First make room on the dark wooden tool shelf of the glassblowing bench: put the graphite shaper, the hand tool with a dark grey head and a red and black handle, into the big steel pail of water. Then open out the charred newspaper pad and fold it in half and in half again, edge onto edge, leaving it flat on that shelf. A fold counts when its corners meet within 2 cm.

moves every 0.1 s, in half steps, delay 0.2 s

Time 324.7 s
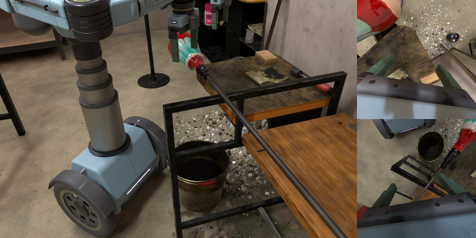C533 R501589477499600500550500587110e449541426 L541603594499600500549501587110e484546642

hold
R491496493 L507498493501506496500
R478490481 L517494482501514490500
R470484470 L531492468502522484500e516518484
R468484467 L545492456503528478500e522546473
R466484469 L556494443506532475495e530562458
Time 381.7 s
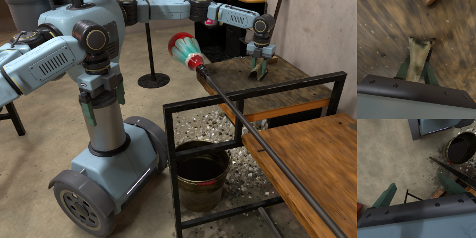C533 R446609426499600500550500587110e385575390 L582649559499600501583501444035e518584597

L502504498500500500490
L502504498
L502504498
L502502498500500500490
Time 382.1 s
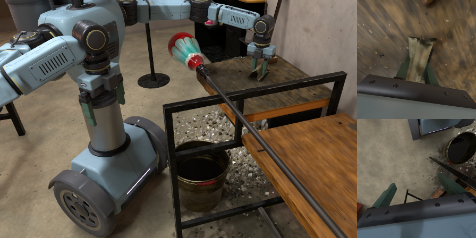C533 R446609426499600500550500587110e385575390 L582649559499600501583501444030e519584596

L502502498500500500490
L502502498500500500490
L502502500500500500492
L502502500500500500494
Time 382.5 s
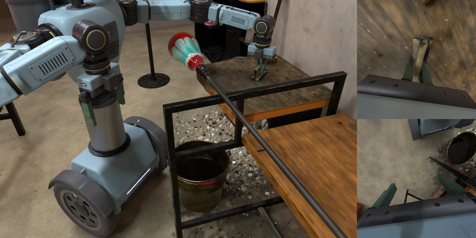C533 R446609426499600500550500587110e385575390 L583650558499600501583501444013e519585595

L500502500
hold
hold
hold
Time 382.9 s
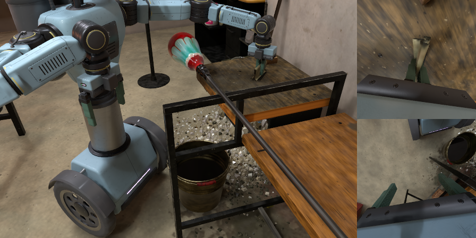C533 R446609426499600500550500587110e385575390 L583650558499600501583501444006e519585595

L498498500498488502500
L496494499496472501500
L494488501494456501500
L492482501492442501495
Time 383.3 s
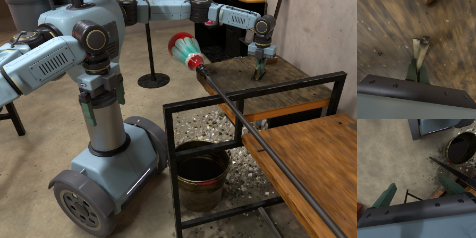C533 R446609426499600500550500587110e385575390 L583649558499600499588501453005e519584596

L490476499490434503500
L490474499488428502500e489484535
L492474499488426502500
L492474501488426502500
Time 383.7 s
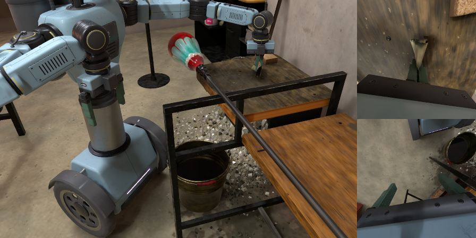C533 R446609426499600500550500587110e385575390 L581645558500600492600500492002e517584600

L492476501488426502500
L492476501488426502500
L492476499487426504500
L492478499483428506500
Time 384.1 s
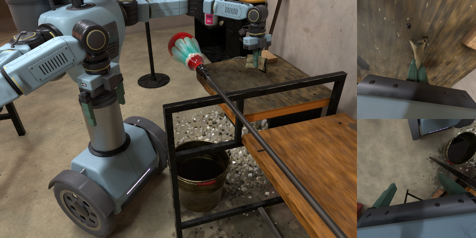C533 R446609426499600500550500587110e385575390 L579639558506598483585503553002e514581610

L493486495470436510500
L493494489456442512500
L496500485450446513500
L496498485447448515500e470504544
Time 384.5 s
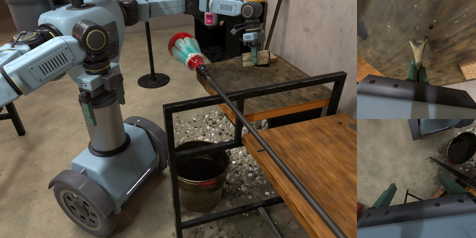C533 R446609426499600500550500587110e385575390 L577635557512594467549524584002e509582618

L498496486446450513500
L498496488446450513500
L499498490448450513500
L499496490448450513500
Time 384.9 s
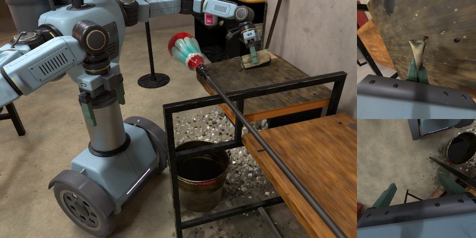C533 R446609426499600500550500587110e385575390 L577635554522576438512560579002e502583628

L499494490448452513500
L501498496452456511500
L492522515472468510500
L484544530495482509500
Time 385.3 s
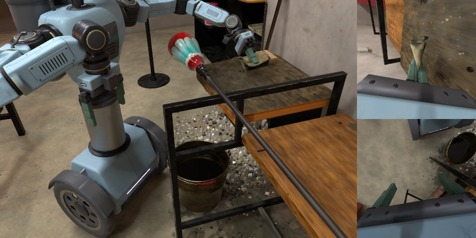C533 R446609426499600500550500587110e385575390 L577635552541552425481585549002e495584635

L484546530505492509500
L487540520509498507500
L492524511
L497508504
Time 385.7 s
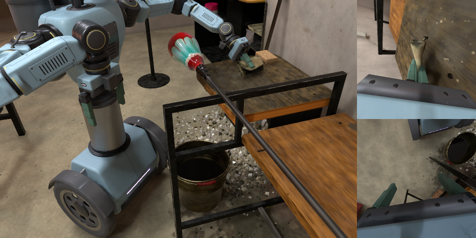C533 R446609426499600500550500587110e385575390 L573644558544555429471584547002e492584637

hold
hold
L500500500500500500522
hold
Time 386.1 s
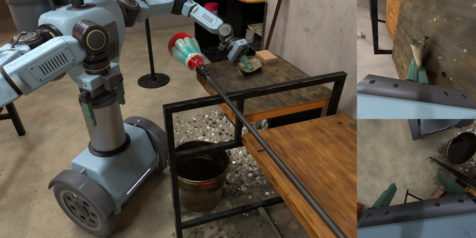C533 R446609426499600500550500587110e385575390 L573645558544556429471583548002e492584637

hold
hold
L503496496500500500521
L505488493
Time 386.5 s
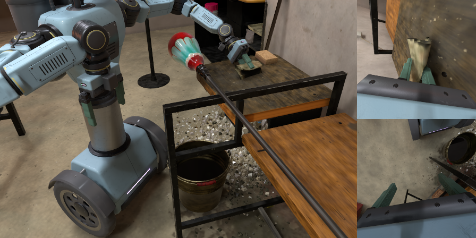C533 R446609426499600500550500587110e385575390 L573645558544556429471583548024e492584637

L500486502502500500500
L487490520504500503500
L476494539507500505500
L469498546507502505500
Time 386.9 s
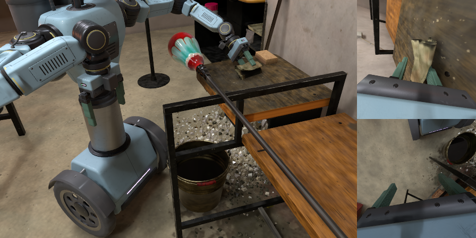C533 R446609426499600500550500587110e385575390 L572642560543557430470582549045e491583638

L469498548511502506500
L471498546517504506500
L479494535525510508500
L485494518535518511500
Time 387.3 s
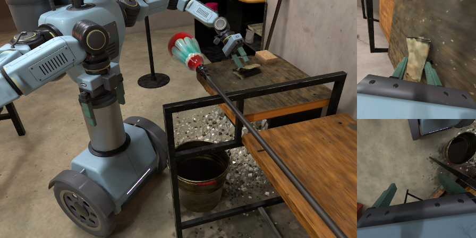C533 R446609426499600500550500587110e385575390 L566642570540565435468576557045e485578643

L495494507543520512500
L499492504547522511500
L499492504547524511500
L499490506547524513500
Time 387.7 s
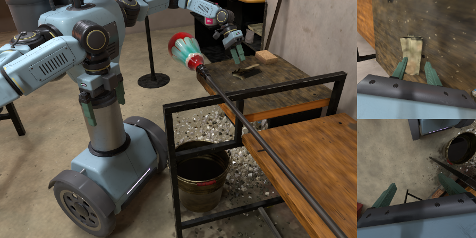C533 R446609426499600500550500587110e385575390 L564640573525585453473553581045e489579640

L499490504545528510503e548506458
L500492498537536507500
L503496492528544504505
L506500489518550501500
